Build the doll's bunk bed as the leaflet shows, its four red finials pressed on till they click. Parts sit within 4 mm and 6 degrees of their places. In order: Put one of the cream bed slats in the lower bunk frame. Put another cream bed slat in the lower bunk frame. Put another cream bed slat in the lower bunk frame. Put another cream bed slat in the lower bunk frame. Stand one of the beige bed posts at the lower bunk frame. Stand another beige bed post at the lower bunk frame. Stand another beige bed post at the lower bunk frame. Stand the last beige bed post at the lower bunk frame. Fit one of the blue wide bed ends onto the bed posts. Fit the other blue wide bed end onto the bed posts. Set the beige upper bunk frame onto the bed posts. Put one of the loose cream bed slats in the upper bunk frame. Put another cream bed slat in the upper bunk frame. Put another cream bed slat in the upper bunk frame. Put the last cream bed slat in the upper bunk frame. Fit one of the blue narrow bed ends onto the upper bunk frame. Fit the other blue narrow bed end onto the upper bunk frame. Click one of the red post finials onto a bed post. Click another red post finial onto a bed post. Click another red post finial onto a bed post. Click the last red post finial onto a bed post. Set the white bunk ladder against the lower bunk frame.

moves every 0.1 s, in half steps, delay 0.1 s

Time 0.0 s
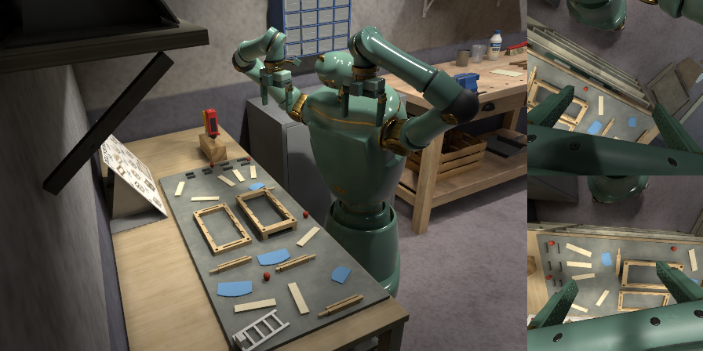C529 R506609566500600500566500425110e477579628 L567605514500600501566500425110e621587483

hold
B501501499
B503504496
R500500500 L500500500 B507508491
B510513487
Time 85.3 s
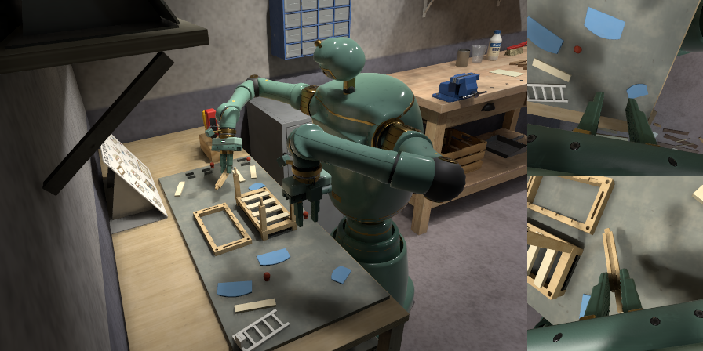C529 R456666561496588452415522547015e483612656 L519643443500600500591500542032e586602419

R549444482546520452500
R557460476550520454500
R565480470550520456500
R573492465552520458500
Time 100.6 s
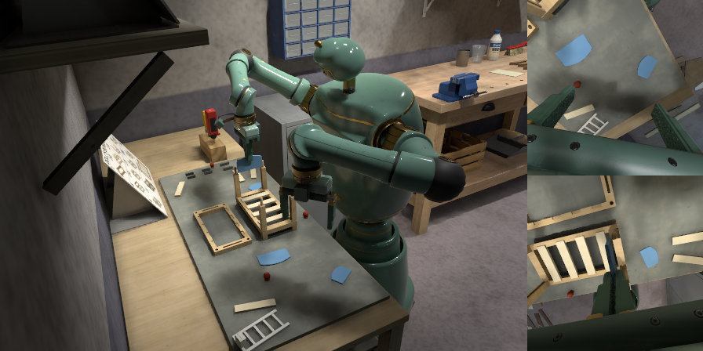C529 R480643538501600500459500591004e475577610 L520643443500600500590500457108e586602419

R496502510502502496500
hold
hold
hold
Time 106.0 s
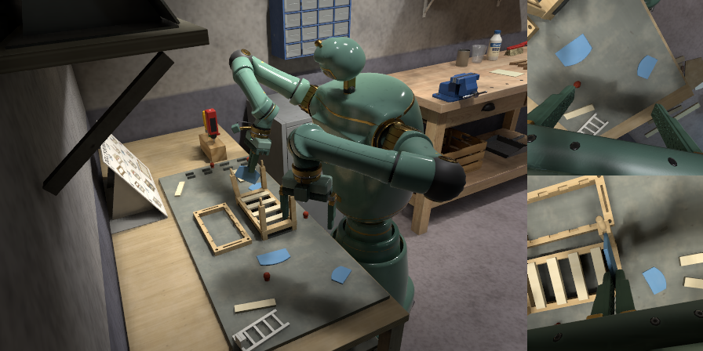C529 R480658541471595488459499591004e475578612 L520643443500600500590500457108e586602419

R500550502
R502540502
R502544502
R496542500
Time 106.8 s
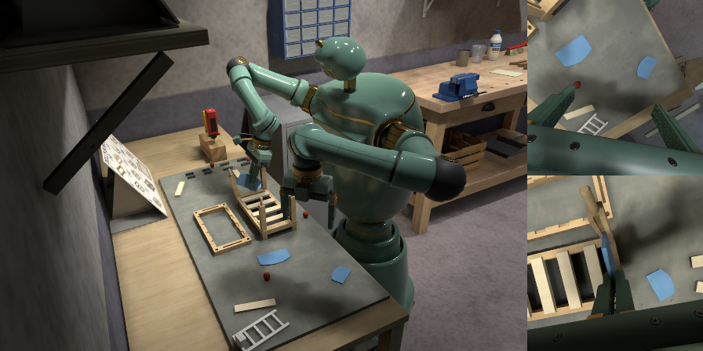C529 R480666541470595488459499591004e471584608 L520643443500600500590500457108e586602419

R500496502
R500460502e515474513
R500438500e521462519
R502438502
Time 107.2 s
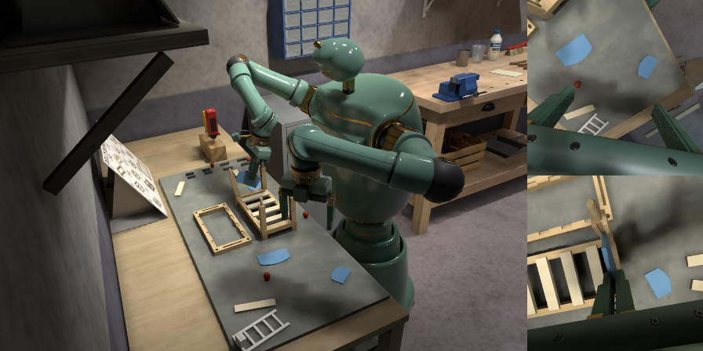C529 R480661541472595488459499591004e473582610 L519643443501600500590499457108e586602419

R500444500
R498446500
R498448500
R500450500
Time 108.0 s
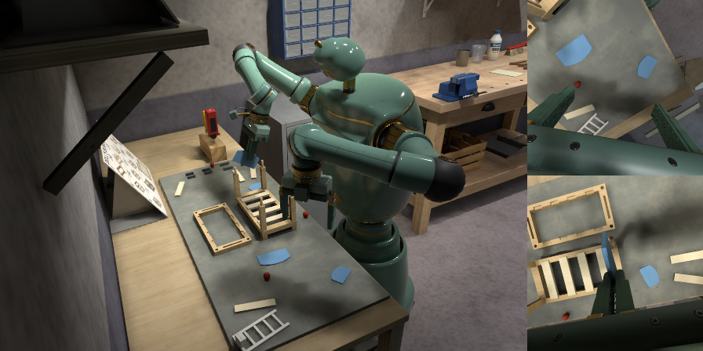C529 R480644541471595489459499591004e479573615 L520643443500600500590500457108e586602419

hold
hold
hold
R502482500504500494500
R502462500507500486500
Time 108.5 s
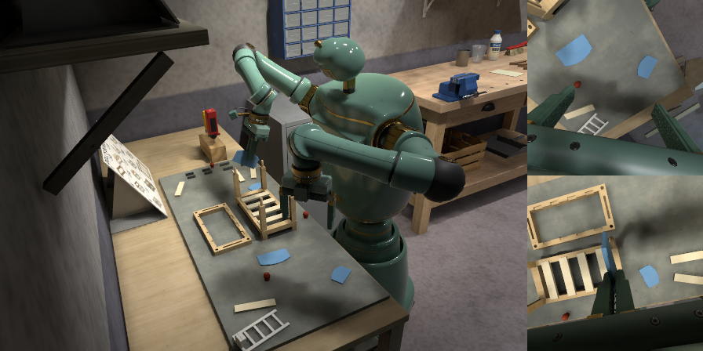C529 R480644541471595489459499591004e479573615 L520643443500600500590500457108e586602419

R504438498511500476500
R508428496515500465500
R510460490517500459500
R508510488519500459500
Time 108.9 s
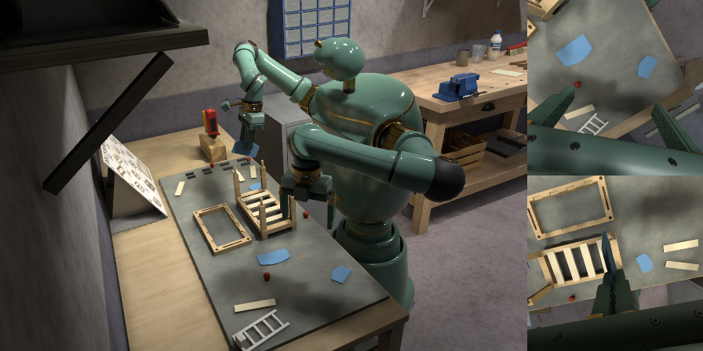C529 R481632540489599496459499591004e480570614 L520643443500600500590500457108e586602419

R506556494517500463500
R506580500513500468500
R506566502509500478500
R504540502506500490500
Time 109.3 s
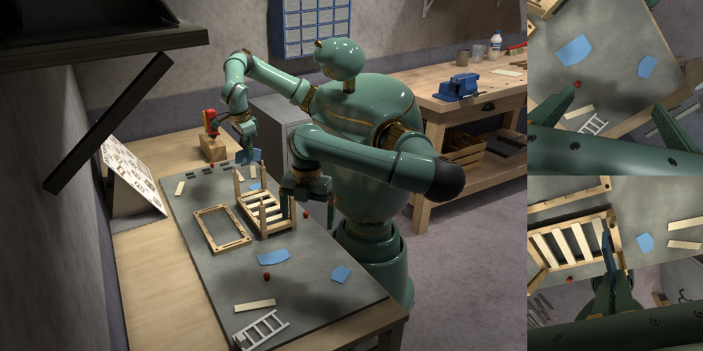C529 R482641538518598509459499591004e475578606 L520643443500600500590500457108e586602419

R504516502
R502504502
hold
hold
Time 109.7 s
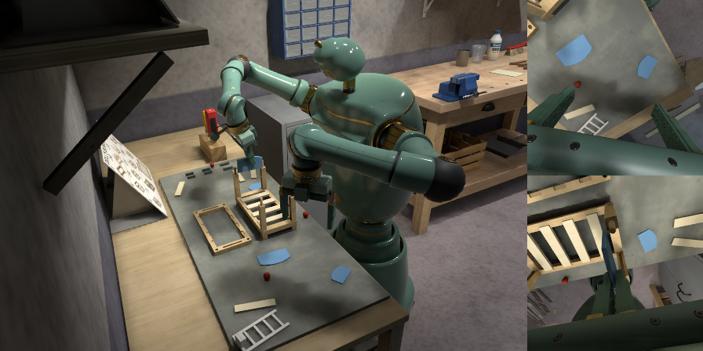C529 R483646538522597511459499591004e473581604 L520643443500600500590500457108e586602419

R498498506500500496500
R494498510502502492500
R494500512502502492500
R494500510502500494500
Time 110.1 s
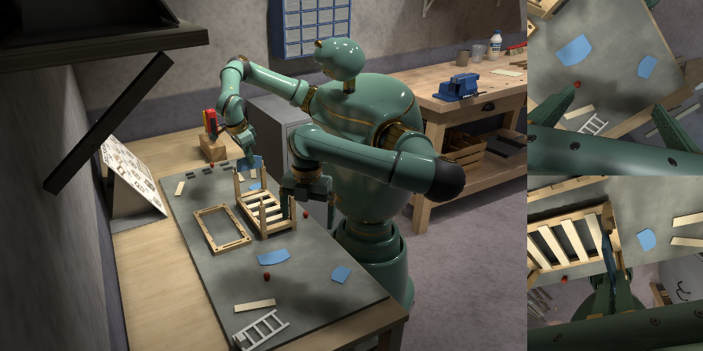C529 R482646540525596511459500591004e472582605 L520643443500600500590500457108e586602419

R498500506502500496500
hold
hold
hold
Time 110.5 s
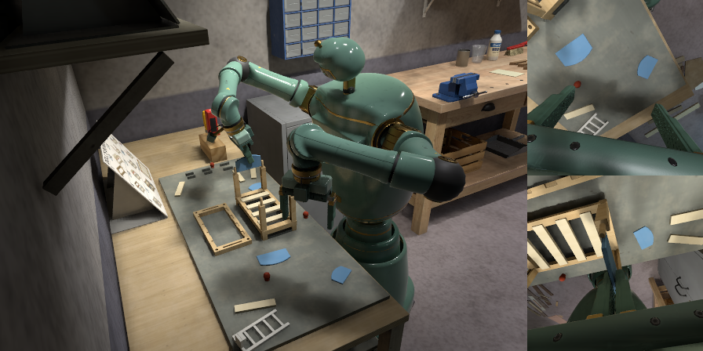C529 R481646541528595512459500591004e472583606 L520643443500600500590500457108e586602419

hold
R498500500502498500500
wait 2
R500502500
R500506500
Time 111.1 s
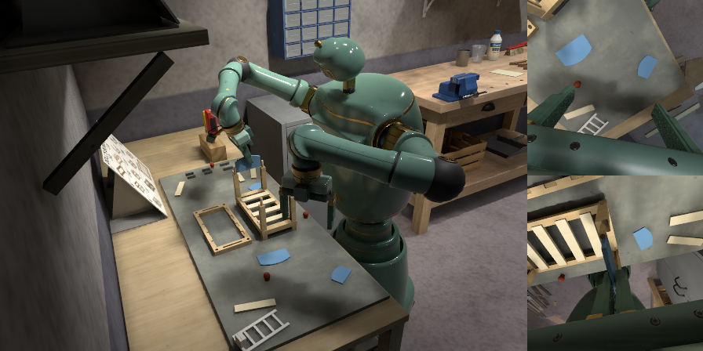C529 R481647541528595513459500591004e472582605 L520643443500600500590500457108e586602419

R500508500
R500508500
R500498502
R500498502
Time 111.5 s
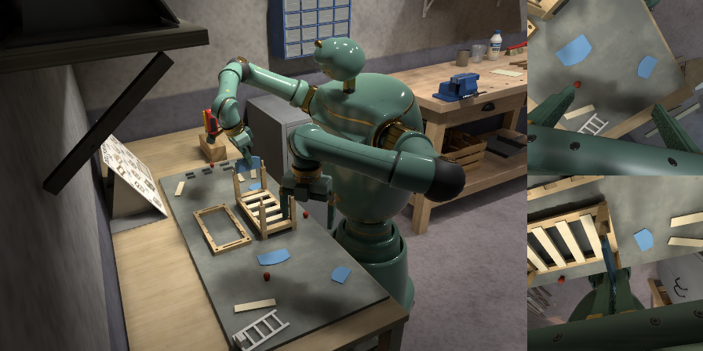C529 R481648540528595513459500591004e472583605 L520643443500600500590500457108e586602419

hold
hold
hold
hold
R500494500
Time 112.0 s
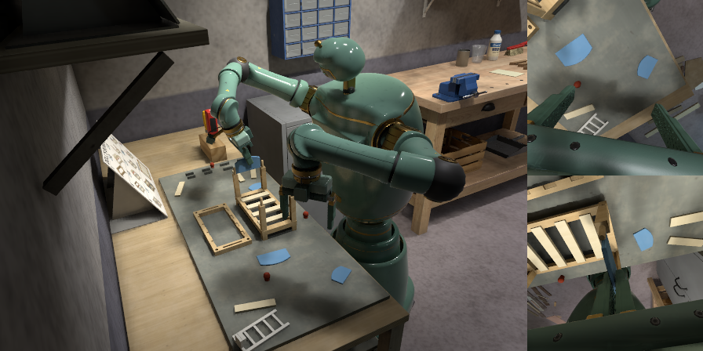C529 R481647541528595513459500591004e472583605 L520643443500600500590500457108e586602419

R500490500500500498500
hold
hold
hold
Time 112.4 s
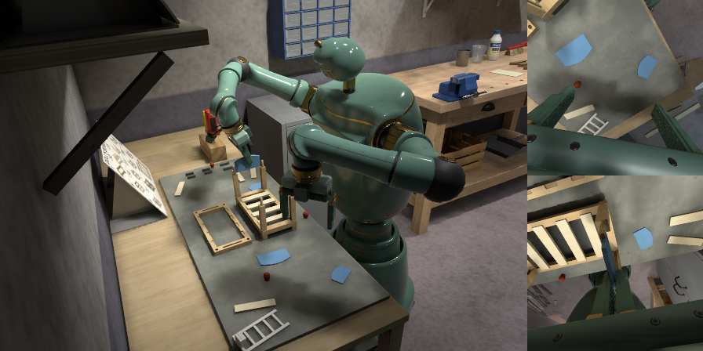C529 R480646541529595513459500591004e472583605 L520643443500600500590500457108e586602419

R502498502
R506498502502502498500
hold
hold
R500502500
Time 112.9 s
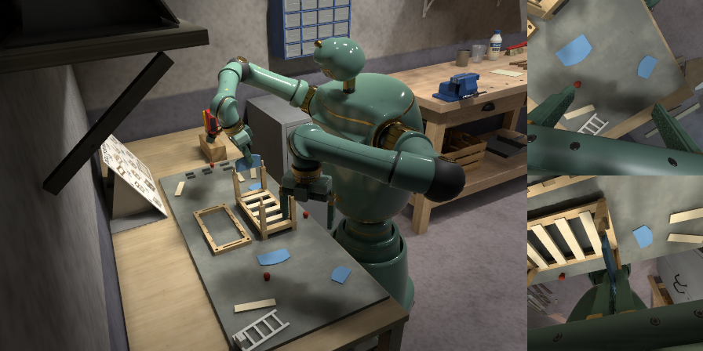C529 R481646541530594514459499591004e472583605 L520643443500600500590500457108e586602419

R500506500
R500508500
R500508502
R500506502
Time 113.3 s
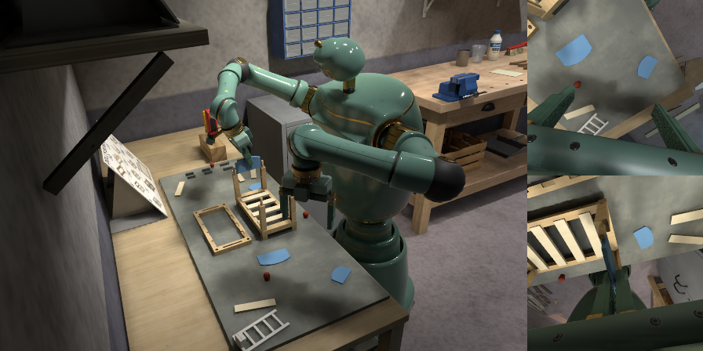C529 R481648541530594514459500591004e472583605 L520643443500600500590500457108e586602419

R500508500
hold
R502502500
hold
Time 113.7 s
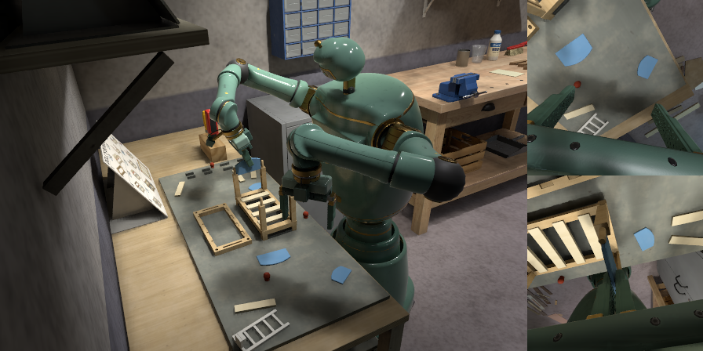C529 R481649541530594514460499591004e471584604 L520643443500600500590500457108e586602419

hold
hold
R504508502496500506500
R506520504492498512500
R506532504494500510500
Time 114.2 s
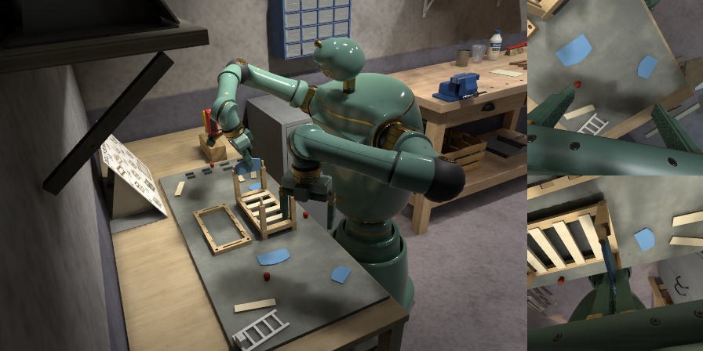C529 R481650541528595513459500591004e471584605 L520643443500600500590500457108e586602419

R504544502498500504500
R500552500
R500556500
R502550502
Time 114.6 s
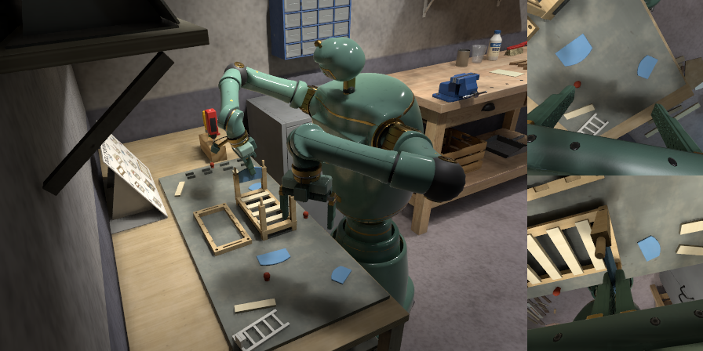C529 R482660541524596511459500591004e469589606 L520643443500600500590500457108e586602419

R502540502
R500528502
R502516500
R502508500
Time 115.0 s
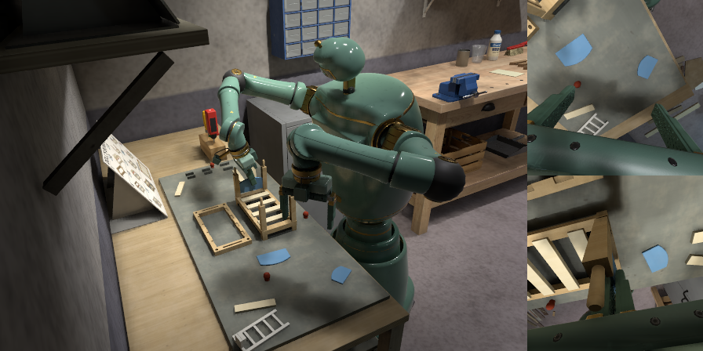C529 R482669541524596511459500591004e467594605 L520643443500600500590500457108e586602419

R500506502
R500504502
hold
hold
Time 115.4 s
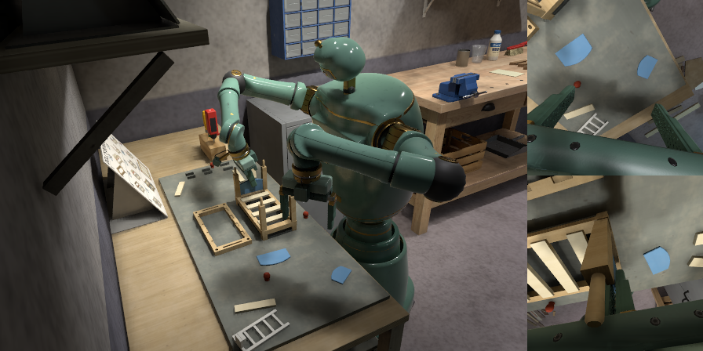C529 R482670541525596511459500591004e467595605 L520643443500600500590500457108e586602419

R500500500500500500500
hold
hold
hold
R500498500500500500500
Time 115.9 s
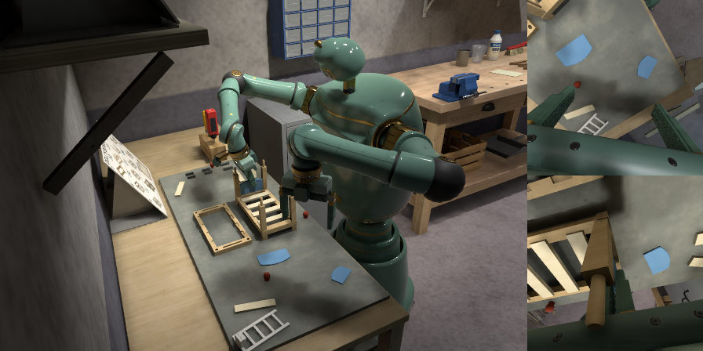C529 R482670541525596511459500591004e467595604 L520643443500600500590500457108e586602419

hold
hold
hold
R502500502500500500515
hold
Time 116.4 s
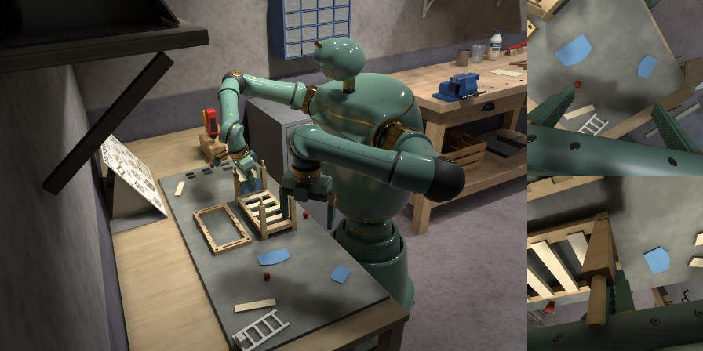C529 R482670541525596511459500591004e467595604 L520643443500600500590500457108e586602419

hold
hold
R500494500 L500500502500496500500
R500480500 L498504504500484500500
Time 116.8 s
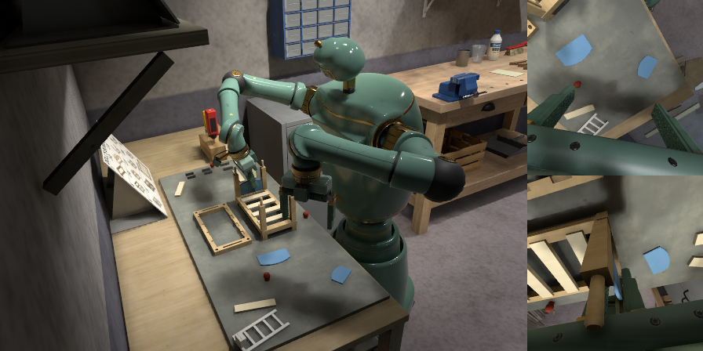C529 R482670541525596511459500591019e467595604 L520643443500600500590500457108e586602419

R500462502 L494508506500468500500
R500436502 L490514508500446500500
R496422508498500502500 L486520513500430500500
R485428529498500504500 L485522515500422502500
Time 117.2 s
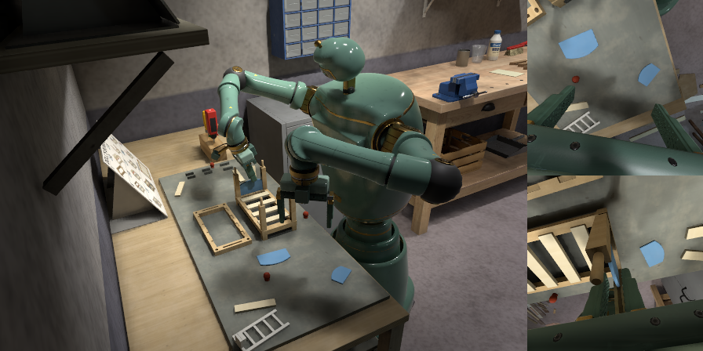C529 R481662541525596511459500591019e469590606 L518645444501600500598499481108e584603419

R472446553496500508500 L485522515500418502500
R455464578494500512500 L485522515500418502500
R445474592495500514500 L483522517500420500500
R442478598495500516500 L483524517500418500500
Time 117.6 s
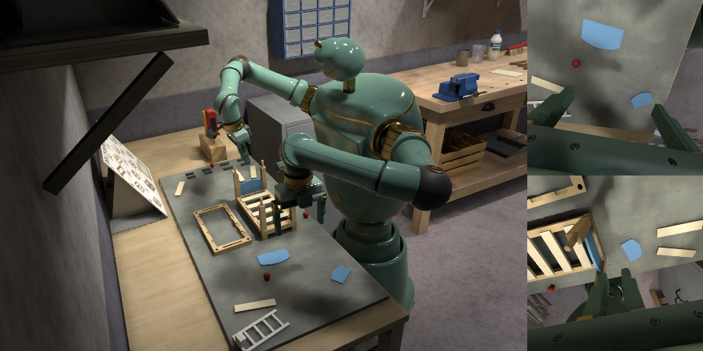C529 R475649552519598507459501591019e473584620 L515650447500600500591500541108e580607419

R444480598495500516500 L485524515500418502500
R444482596495498516500 L484522513500418502500
R447482590497500516500e533526579 L485522515500420500500
R459486572498500512500e524532561 L485524515500418500500
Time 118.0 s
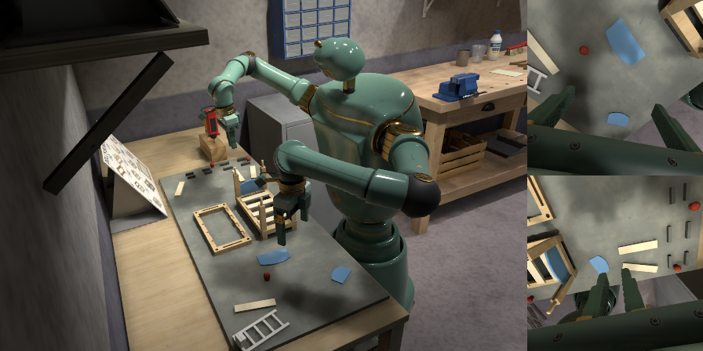C529 R462644573507600501459502591019e480586642 L511656450500600500549500587108e575612420

R472492547498500508500e513528536 L485524515500418500500
R487496523 L484524513500418500500
R496498506502500502500 L484522513500418502500
L485522515500420502500
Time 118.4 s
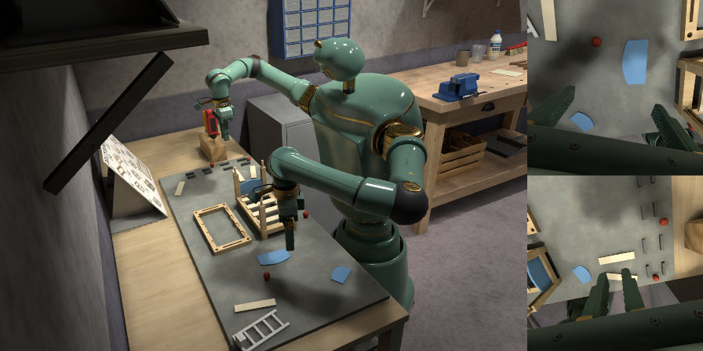C529 R455642584501600499459501591019e484592652 L507661454501600500487500599108e570617421

L485522515500418500500
L483522515500418500500
L484524513500418500500
L485524515500420500500
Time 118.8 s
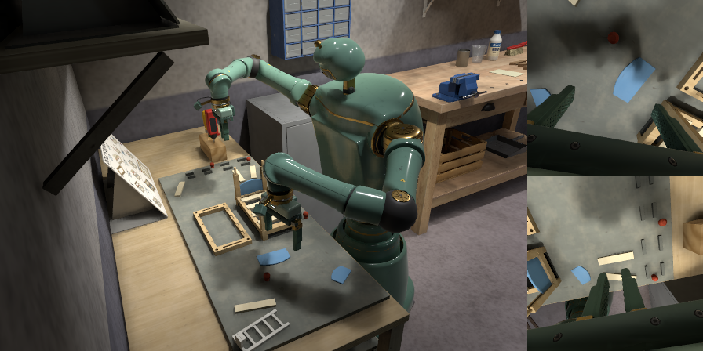C529 R455642584500600500459500591019e484591651 L503666457500600500431500573108e565623422

L485522515500420500500
L485522515500418500500
L485524515500418500500
L484526513500424500500e486526513
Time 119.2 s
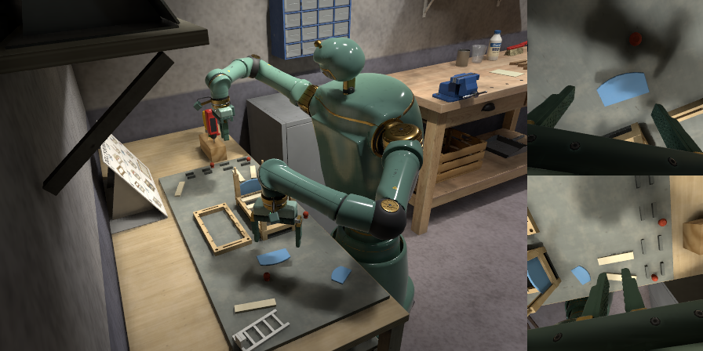C529 R455642584500600500459500591019e484591651 L499672460501600500402501519108e561630425

L488526510500436500500e490518508
L494522506500458500500
L496516504500480502500
L498508502500492502500
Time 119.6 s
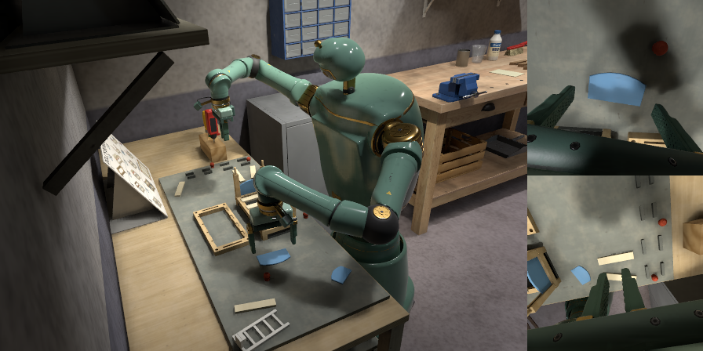C529 R455642584500600500459500591019e484591651 L497678462501600500404501471108e558635427

hold
hold
L502500500
L502512500500502500500
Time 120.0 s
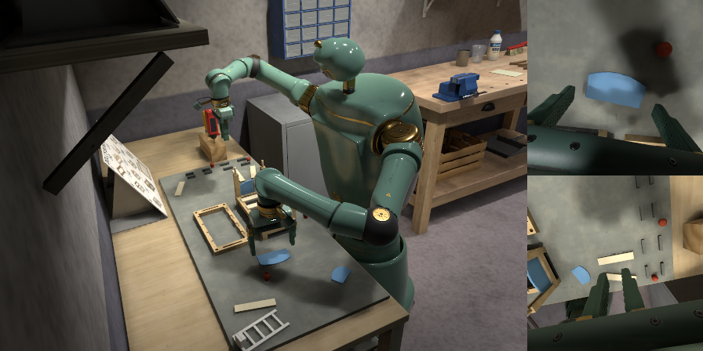C529 R455642584500600500459500591019e484591651 L496679462500600500405500468108e558636427

L500526500
L500530500500502498500
L502528500
L502520500
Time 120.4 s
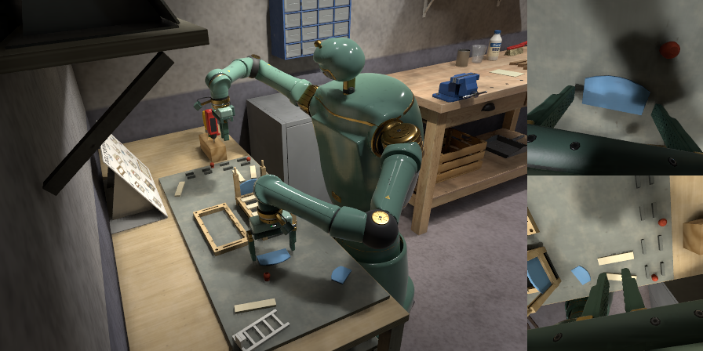C529 R455642584500600500459500591019e484591651 L496684462501600500405501469108e559638428

L500512500
L500504500
hold
hold
R502498500500500500508 L502498500500500500460
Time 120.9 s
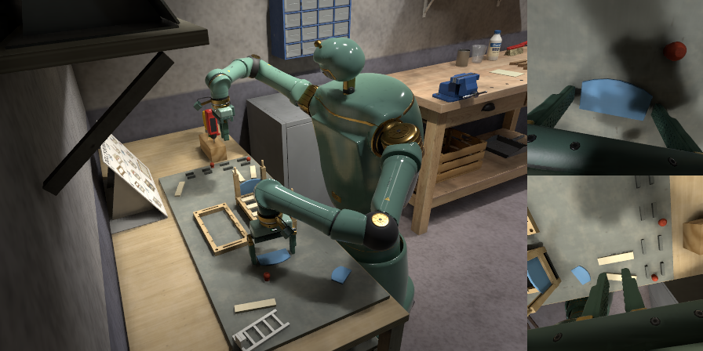C529 R455642584500600500459500591019e484591651 L496687462501600500405501469108e559640428

L502498500500500500460
L500500500500500502460
L500500500500500500490
L502494500500500500490
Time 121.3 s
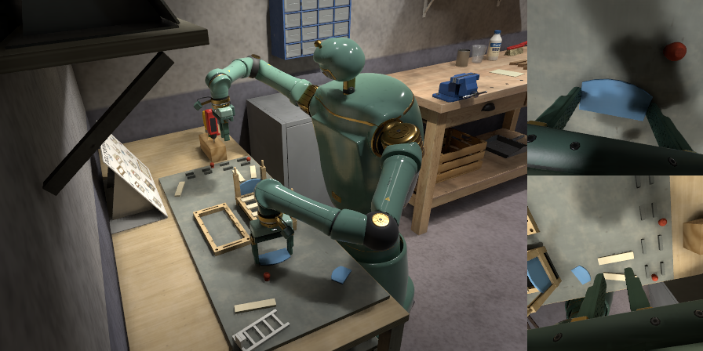C529 R455642584500600500459500591027e484591651 L496687462500600500405500469091e559640428

L502482502500500500490
L500460504500510502500
L498436510504526508500
R500500502 L499418516507546514500
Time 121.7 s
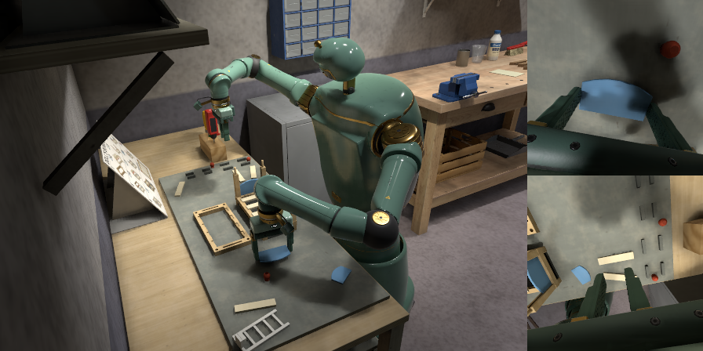C529 R455642584500600500459500591027e484591651 L496682462500600500404500472091e559638428

L499404524507566520500
R506494490498498498500 L497396528507578526500
R515488469494492492500 L497394528505580528500
R528478441487486484500 L497394528501580530500
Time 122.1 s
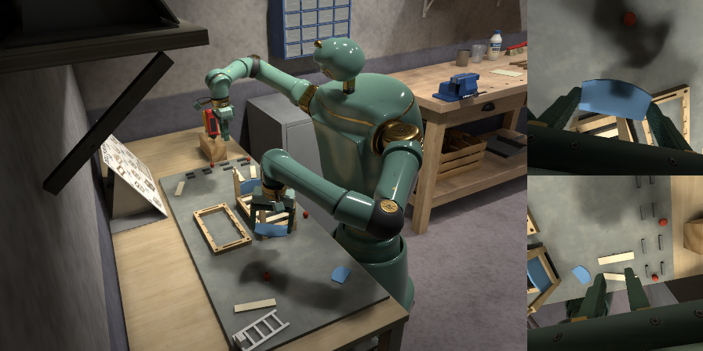C529 R456642584501600499458501591027e484591651 L496662467487599508403486518091e561628425

R541468412479480475500 L495394528497580534500
R550460396473474471500 L495398532495580536500
R552458390469474471500 L497408538491576536500
R552456388467474471500 L498426556487576540500
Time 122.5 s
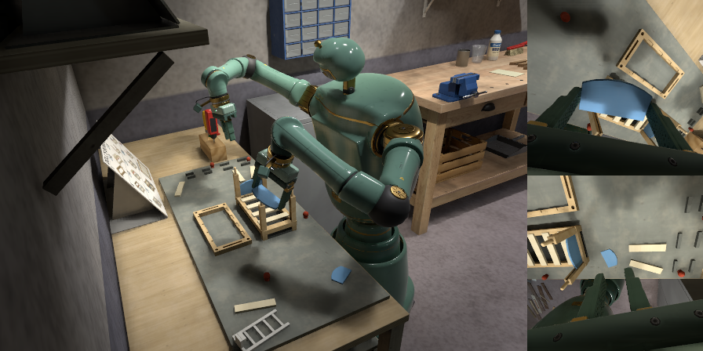C529 R464635566519597487447521582027e478589641 L495639474472594520437466570091e562619423

R550456388467474473500e474500437 L497456580486574543500
R550454388465476475500 L496480596484572545500
R552452386461478475500 L496492606480570547500
R550462394463480477500 L498500608478566549500
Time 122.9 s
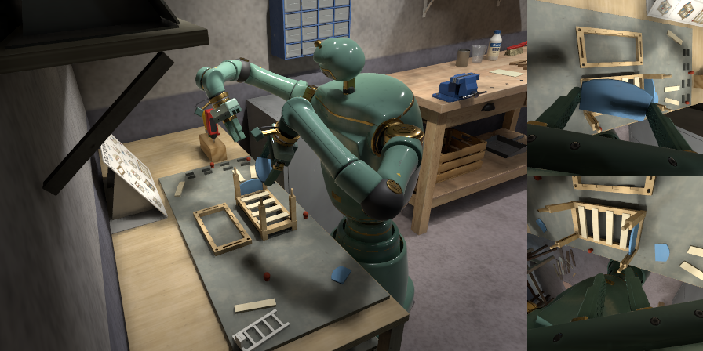C529 R475626541542586471440550563027e472589627 L494628490457585530497466594091e558616425

R547476412469484481500 L498508602476564549500
R540492434477490487500 L499514582478554545500
R527506465 L500520552483538533500
R515508485496500498500 L501520528491522520500
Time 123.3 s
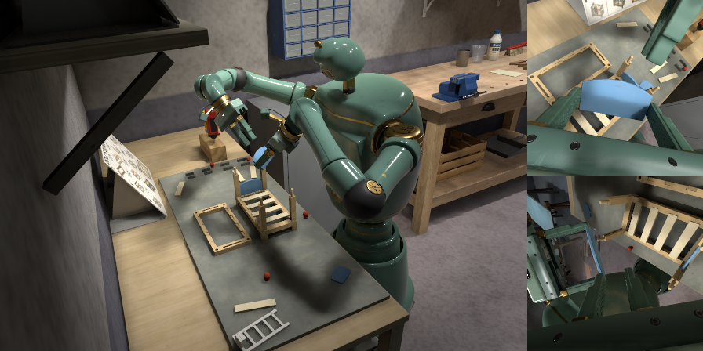C529 R485620522557572460442569542027e468594614 L493629511444574538549492587091e550619430

R508504496 L502510512
hold
hold
L500500500
